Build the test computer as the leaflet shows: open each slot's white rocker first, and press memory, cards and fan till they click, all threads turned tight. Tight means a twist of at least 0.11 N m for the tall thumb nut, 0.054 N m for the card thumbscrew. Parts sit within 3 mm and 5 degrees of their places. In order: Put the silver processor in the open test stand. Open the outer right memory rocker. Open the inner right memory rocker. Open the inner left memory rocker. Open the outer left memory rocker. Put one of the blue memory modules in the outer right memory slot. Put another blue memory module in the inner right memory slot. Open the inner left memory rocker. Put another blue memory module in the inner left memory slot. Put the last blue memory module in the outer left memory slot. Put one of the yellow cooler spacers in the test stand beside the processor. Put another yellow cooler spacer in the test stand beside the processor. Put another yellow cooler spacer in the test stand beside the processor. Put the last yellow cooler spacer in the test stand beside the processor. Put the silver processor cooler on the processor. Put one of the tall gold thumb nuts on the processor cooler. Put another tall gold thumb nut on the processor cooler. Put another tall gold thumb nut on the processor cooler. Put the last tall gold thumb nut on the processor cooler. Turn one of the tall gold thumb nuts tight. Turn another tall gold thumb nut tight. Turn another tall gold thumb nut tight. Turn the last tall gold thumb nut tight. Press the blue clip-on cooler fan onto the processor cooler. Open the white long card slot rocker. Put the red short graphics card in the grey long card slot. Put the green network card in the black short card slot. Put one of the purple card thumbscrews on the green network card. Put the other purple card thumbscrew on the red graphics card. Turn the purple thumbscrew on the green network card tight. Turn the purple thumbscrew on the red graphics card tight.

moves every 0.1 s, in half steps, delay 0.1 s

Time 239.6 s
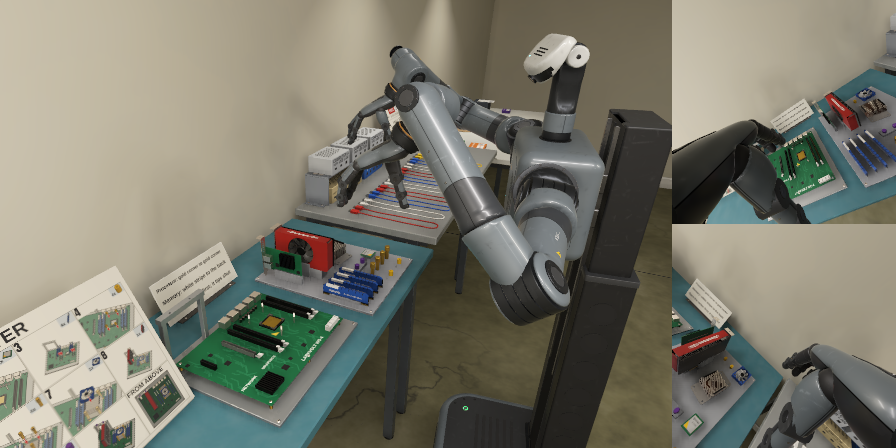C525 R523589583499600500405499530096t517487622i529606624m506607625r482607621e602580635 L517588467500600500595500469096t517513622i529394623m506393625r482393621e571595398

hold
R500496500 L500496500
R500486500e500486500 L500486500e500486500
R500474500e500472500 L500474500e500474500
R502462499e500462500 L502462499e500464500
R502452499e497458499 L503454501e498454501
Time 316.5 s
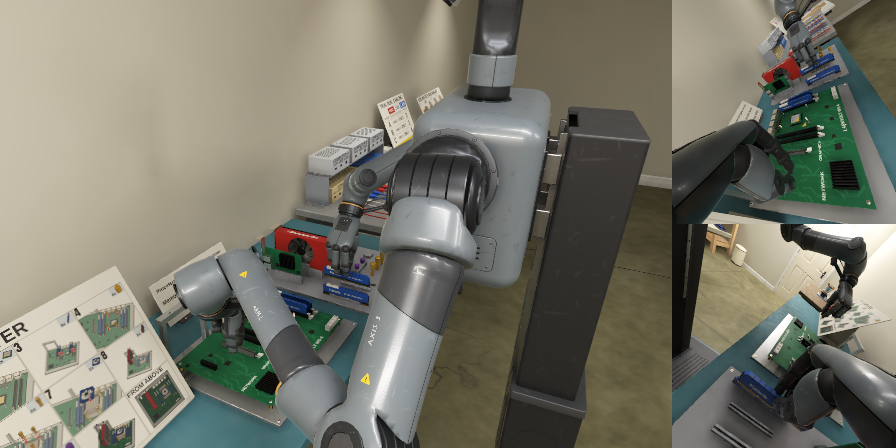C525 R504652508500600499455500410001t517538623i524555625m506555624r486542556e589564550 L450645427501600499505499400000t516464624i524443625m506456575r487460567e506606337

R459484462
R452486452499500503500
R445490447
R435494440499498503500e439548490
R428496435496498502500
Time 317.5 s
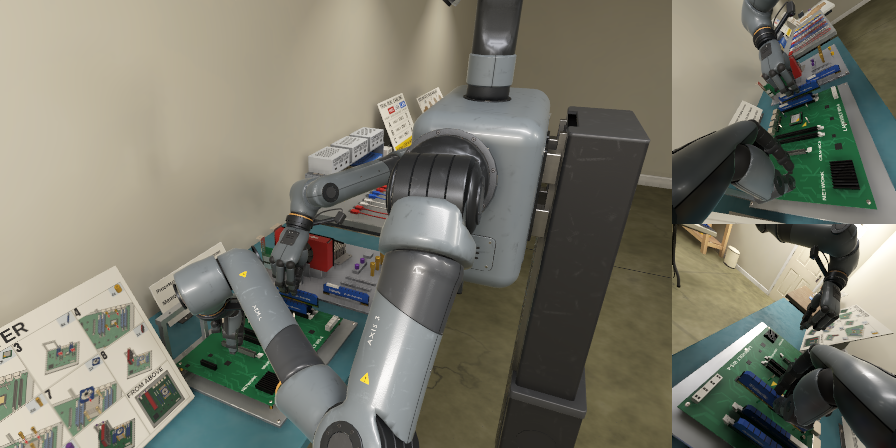C525 R471648478498600497457497410001t517538623i524555625m506555624r486542556e559587542 L450645427501600499505499400000t516464624i524443625m506456575r487460567e506606337

R439504443
R452506457499500503500
R465510468
R476516478499500503500
R484522486
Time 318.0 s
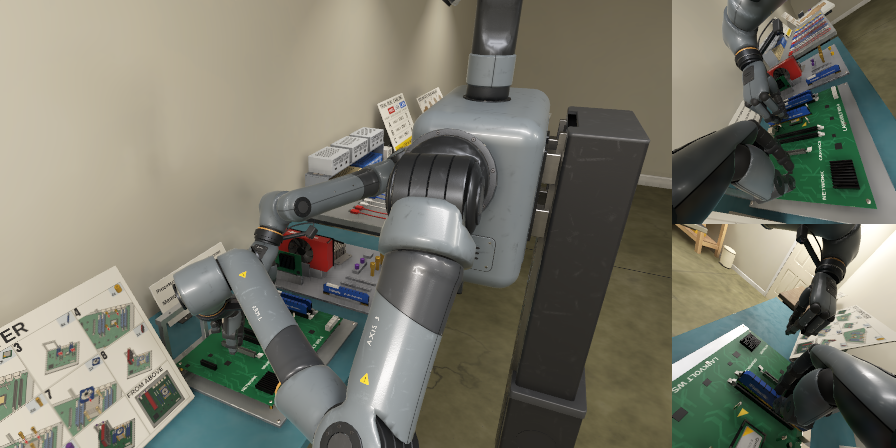C525 R456649464497600496457495410001t517538623i524555625m506555624r486542556e543593533 L450645427501600499505499400000t516464624i524443625m506456575r487460567e506606337

R493528495
R499526498t504522491m500489493r500501500
R502516499
hold
hold
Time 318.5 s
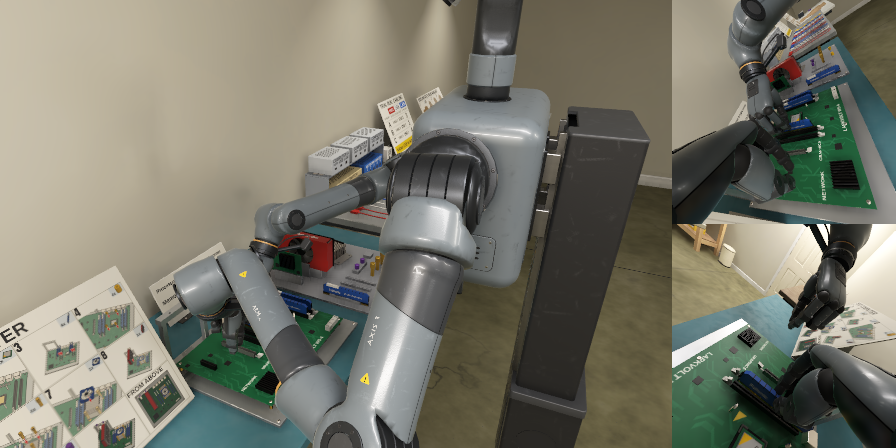C525 R454655462497600496457495410000t517538623i524555625m506554623r486543556e541595530 L450645427501600499505499400000t516464624i524443625m506456575r487460567e506606337

hold
hold
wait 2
R499506503498494496500
R499512503497490495500
R498512501
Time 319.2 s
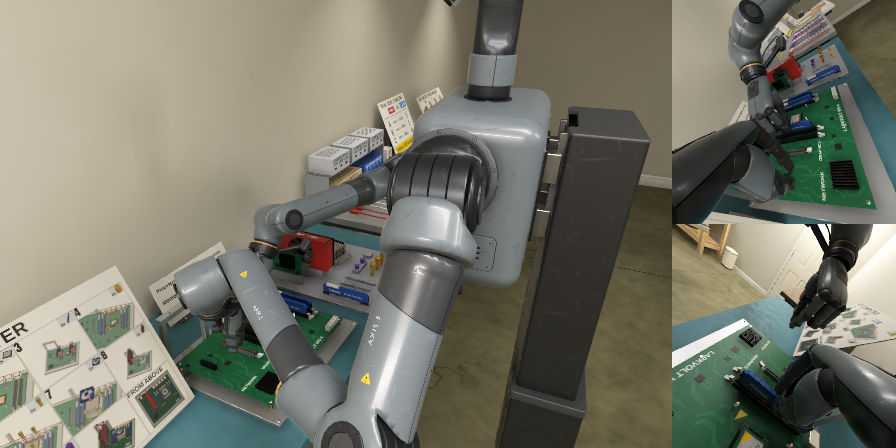C525 R454656462498600495460495409000t517538623i524555625m506554623r486543556e540595529 L450645427501600499505499400000t516464624i524443625m506456575r487460567e506606337

R500510500
R500506500
hold
Rt502522491i499486494m500490495
hold
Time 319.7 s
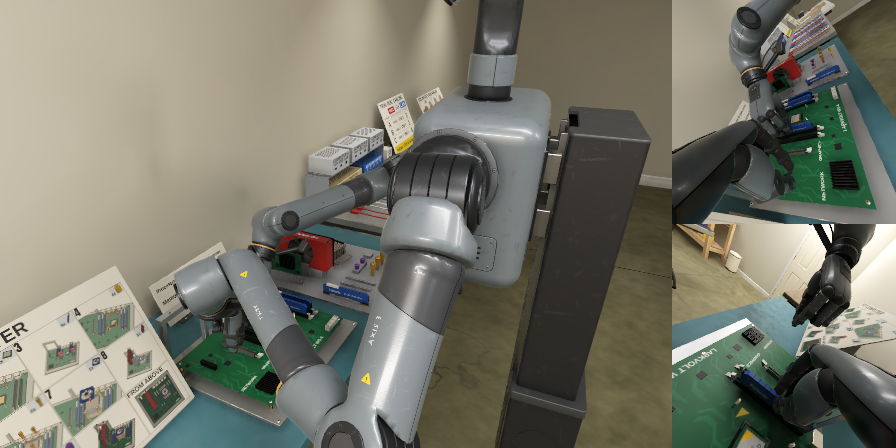C525 R454658462499600495461494408000t517538623i524555625m506554623r486543556e539595528 L451645427501600499505499400000t516464624i524443625m506456575r487460567e506606337

hold
R503512501
R503520501
R503526501
R501532502501500497500
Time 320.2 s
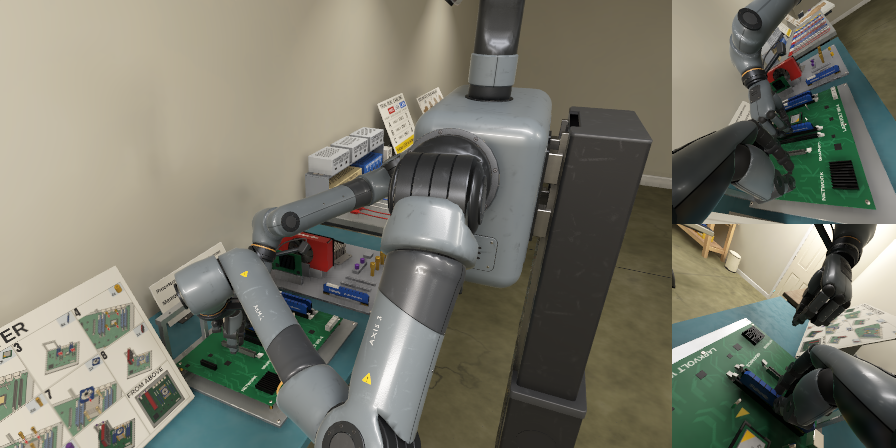C525 R454658462498600494461494408000t517538623i524555625m506554623r486543556e539595528 L451645427501600499505499400000t516464624i524443625m506456575r487460567e506606337

R502532504t503523490m500491496
hold
hold
R504520503
R502506504
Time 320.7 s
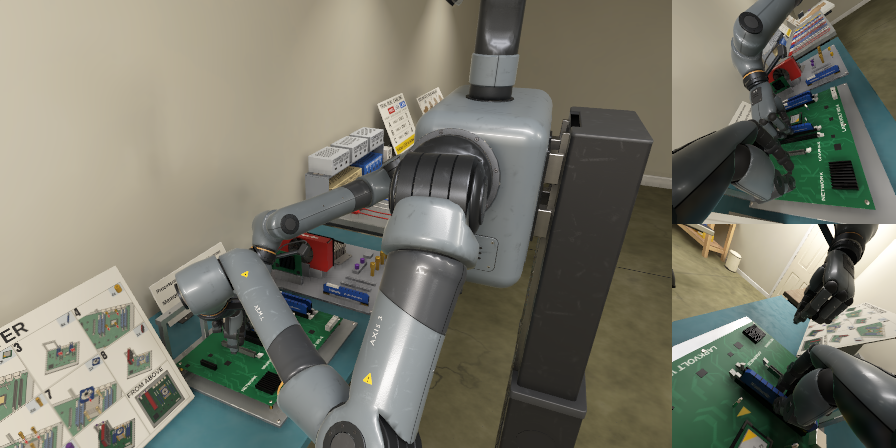C525 R454660462498600495461494408000t517538622i524555625m506554623r486543556e539596528 L451645427501600499505499400000t516464624i524443625m506456575r487460567e506606337

R502490504
R501490502
R502492499
hold
hold
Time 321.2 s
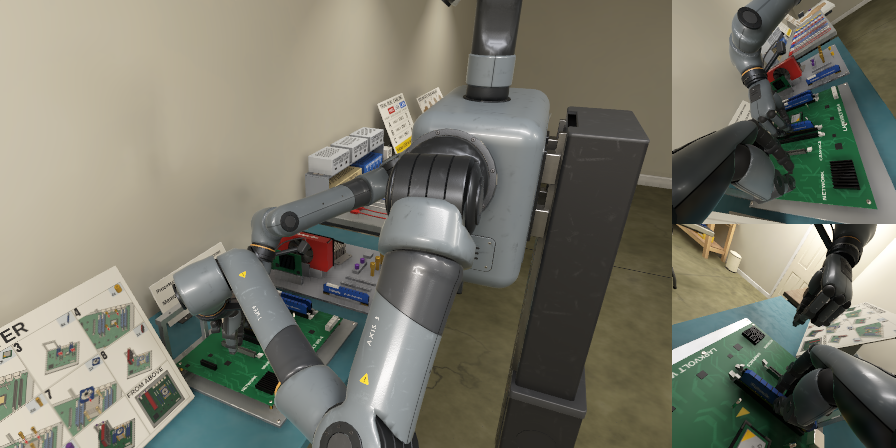C525 R454658462499600495461495408001t517538623i524555625m506554623r486543556e539595528 L450645427501600499505499400000t516464624i524443625m506456575r487460567e506606337

hold
hold
hold
R500508500
R500516500
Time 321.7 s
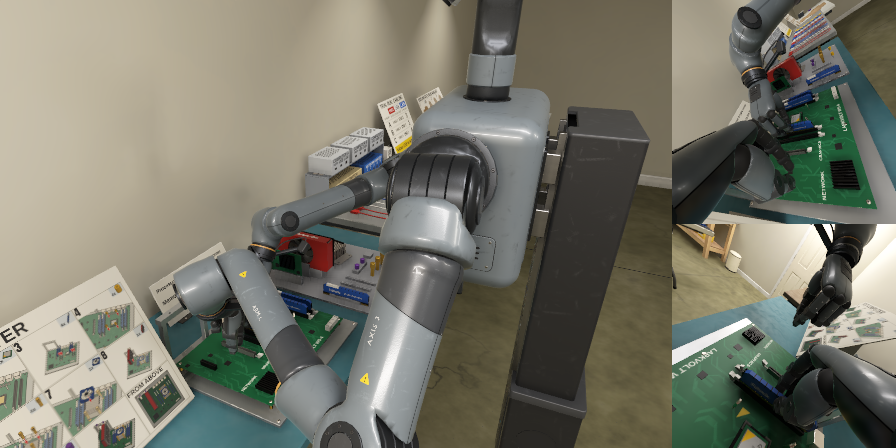C525 R454658462499600495461495408000t517538623i524555625m506554623r486543556e539595528 L450645427501600499505499400000t516464624i524443625m506456575r487460567e506606337

R502520499
R501522502
R502524504
hold
R504522507
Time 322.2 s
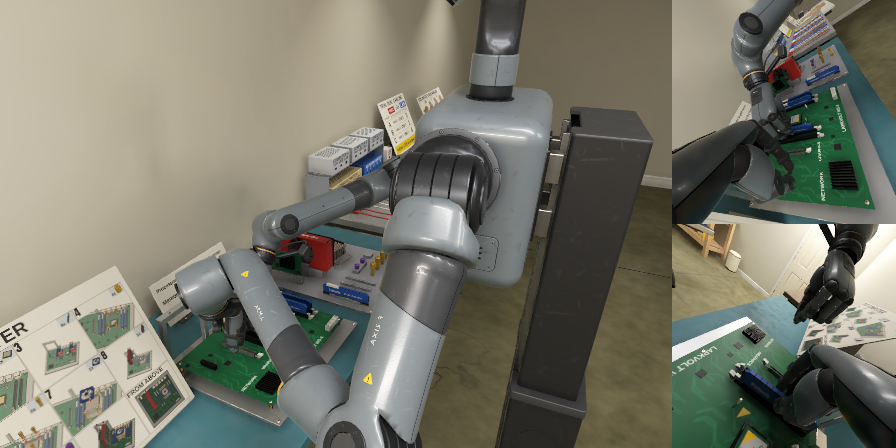C525 R454660462498600494461494408000t517538622i524555625m506555623r486543556e539596527 L451645427500600499505499400000t516464624i524443625m506456575r487460567e506605337

hold
R504522507
hold
R502522504
R500522500
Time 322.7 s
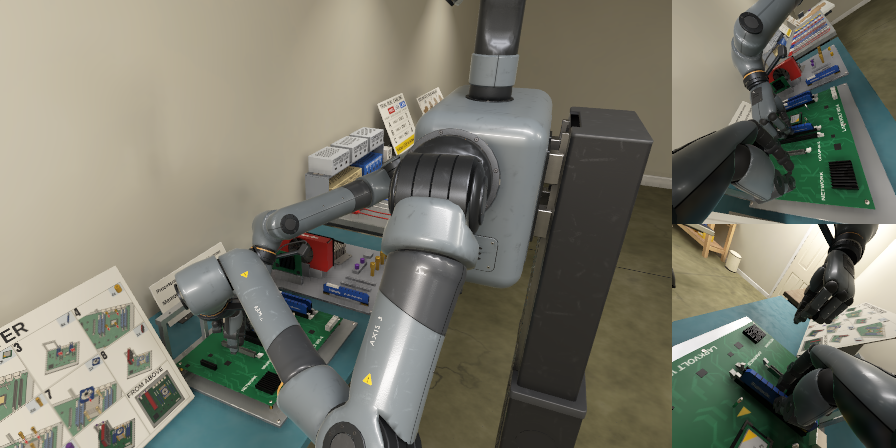C525 R454660462498600494461494408000t517539622i524556625m506555623r486543556e539596528 L451645427501600499505499400000t516464624i524443625m506456575r487460567e506606337

hold
R501518502
R502504504
R503490505
R502488504
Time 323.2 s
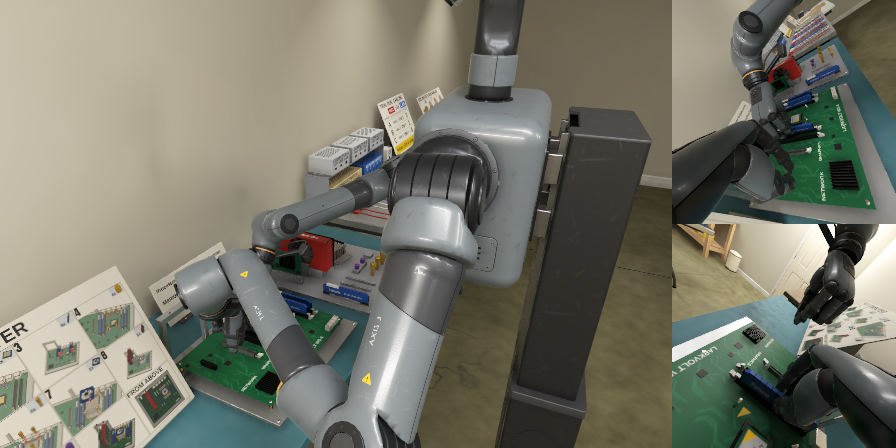C525 R454659462499600495461495408000t517538622i524556625m506555624r486543556e539596528 L450645427501600499505499400000t516464624i524443625m506456575r487460567e506606337

hold
hold
hold
hold
L500502500
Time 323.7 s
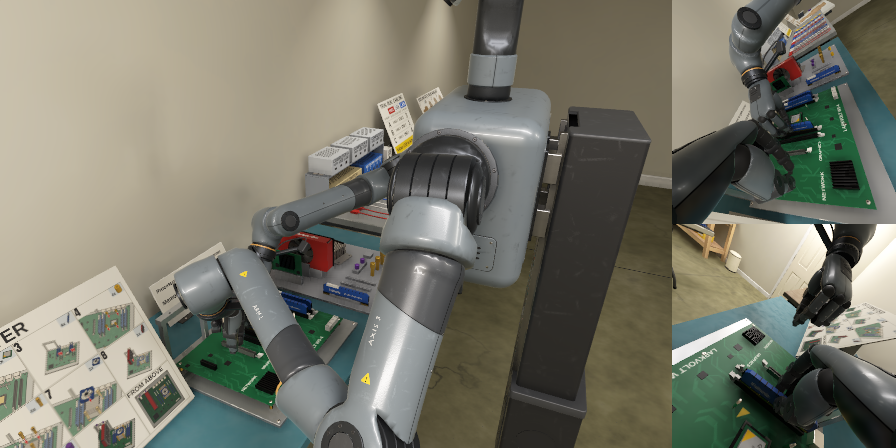C525 R454658462499600495461495408000t517538622i524556625m506555624r486543556e539595528 L450645427501600499505499400000t516464624i524443625m506456575r487460567e506606337

hold
R503510501
R502520499
R500526500
R501526502
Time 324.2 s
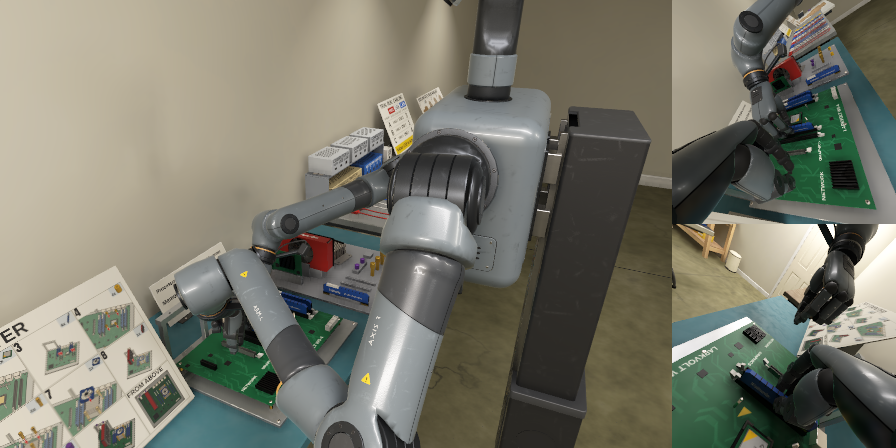C525 R454660462499600494461494408000t517538622i524556625m506555623r486543556e539596528 L451645427501600499505499400000t516464624i524443625m506456575r487460567e506606337

R503528505
hold
R504526507
R504526509
hold
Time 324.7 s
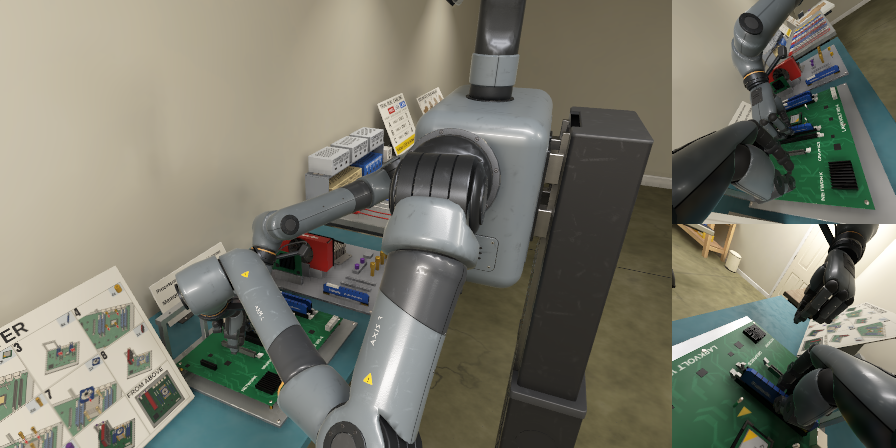C525 R454660462498600494461494408000t517539622i524556625m506555624r486543556e539596527 L451645427501600499505499400000t516464624i524443625m506456575r487460567e506606337

hold
R503524505
R501524502
R500524500
R499524498
hold
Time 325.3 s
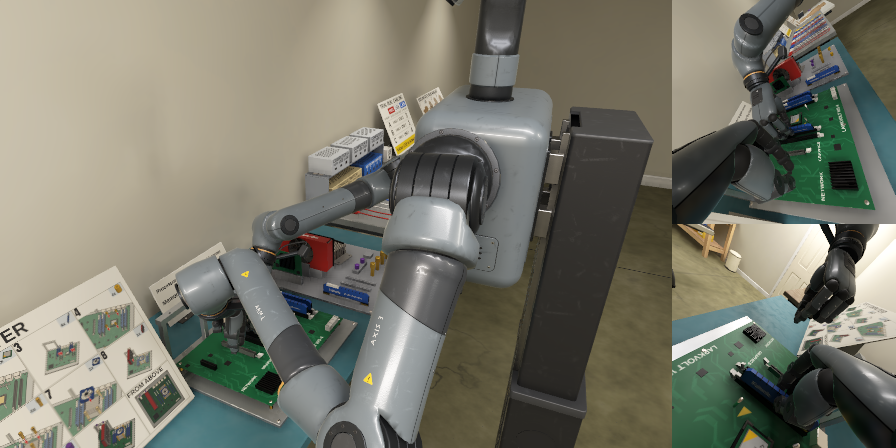C525 R454660462498600494461494408000t517539622i524556625m506555624r486543556e539596527 L451645427500600499505499400000t516464624i524443625m506456575r487460567e506606337

R500522500
R501514502
R502504504
R502494504
R502486504
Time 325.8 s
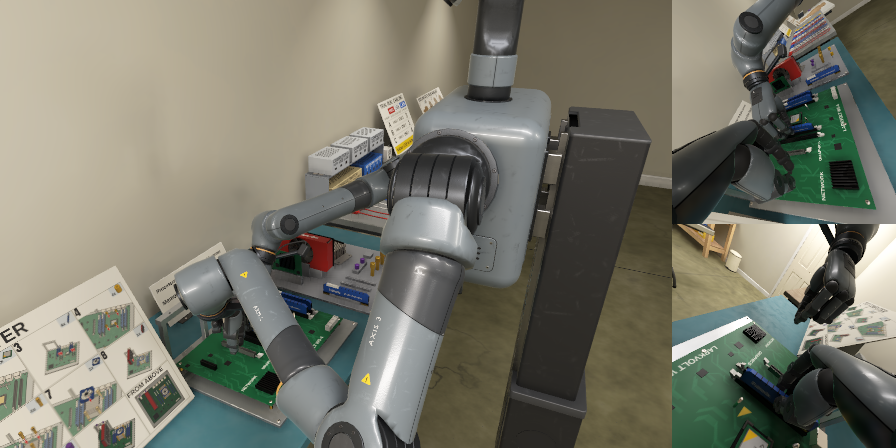C525 R454660462499600495461495408000t517539622i524556625m506555624r486543556e539596527 L450645427501600499505499400000t516464624i524443625m506456575r487460567e506606337

hold
R503494501
hold
hold
hold
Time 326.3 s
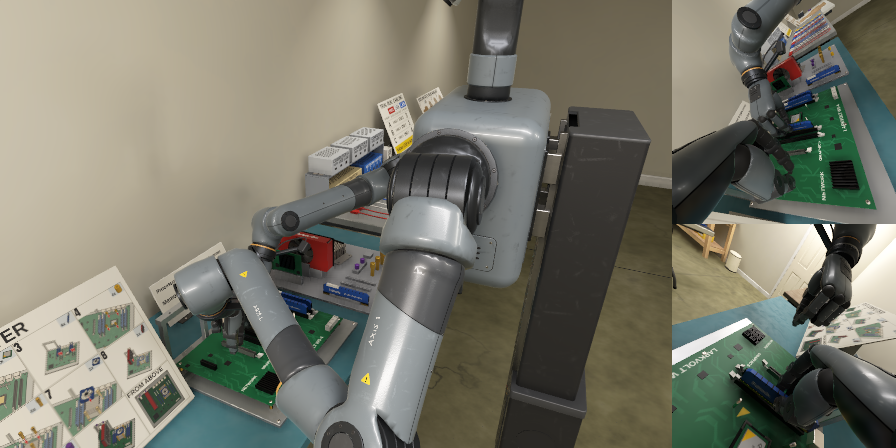C525 R454658462499600495461495408000t517539622i524556625m506555624r486543556e539595528 L450645427501600499505499400000t516464624i524443625m506456575r487460567e506606337

R500510500
R500522500
R502528499
R504536503
R504536505e498504496
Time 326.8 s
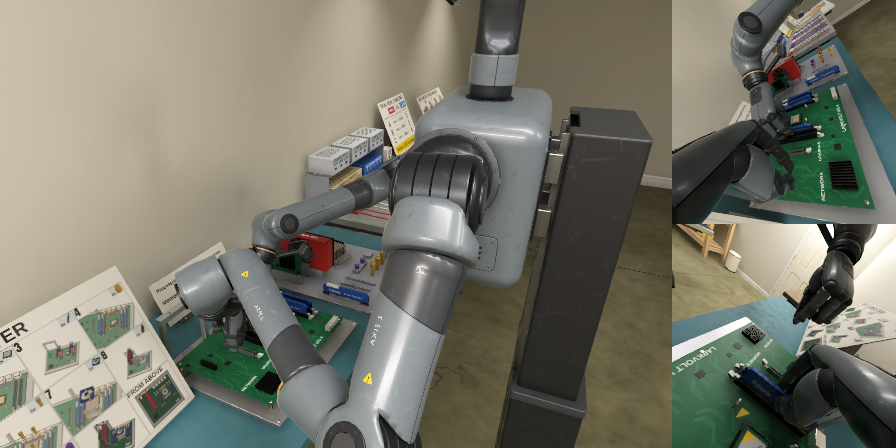C525 R453659461498600494461494408000t517540622i524557625m506556624r486543556e539596527 L451645427500600499505499400000t516464624i524443625m506456575r487460567e506605337

hold
R504522507
R504522509
R504522509
hold
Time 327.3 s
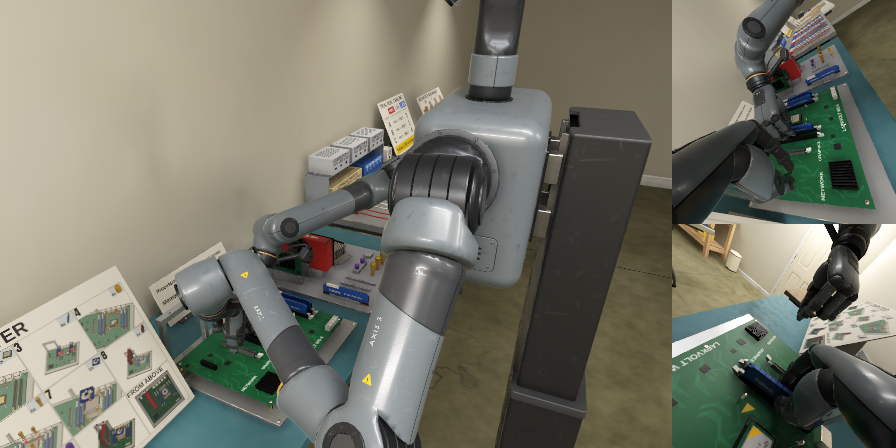C525 R454662462499600494461494408000t517540621i524557625m506556624r486543556e539596527 L451645427501600499505499400000t516464624i524443625m506456575r487460567e506606337

R504510503
R501510497
R499510494
R498510492
hold
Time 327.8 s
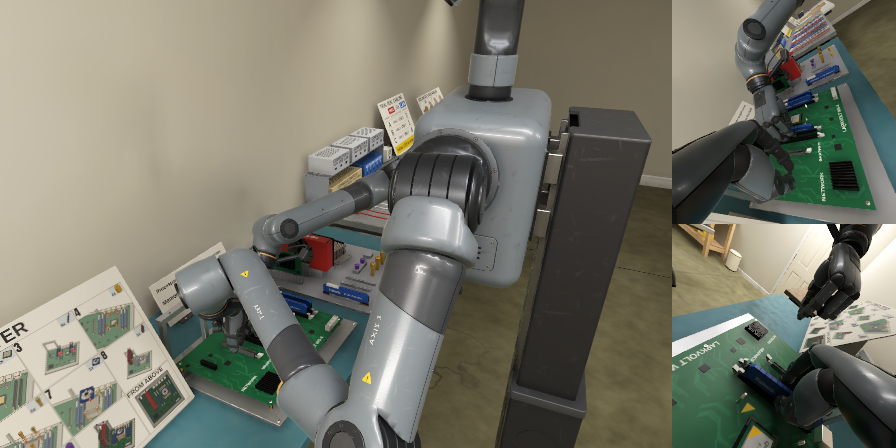C525 R454663462499600495461495408000t517540622i524557625m506556624r486543556e539596527 L451645427501600499505499400000t516464624i524443625m506456575r487460567e506606337

hold
R501498497
R502488499
R501478502
R502472504
R502482504
